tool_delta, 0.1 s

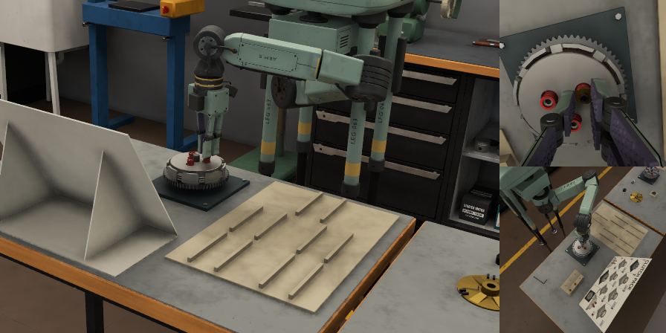R -71 557 1453, 0 100 0, 72 0 -69, 16. Base. Camera 655, 2 38 92, 100 -5 0

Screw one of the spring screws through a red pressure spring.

R500501497500501439500 B500500500
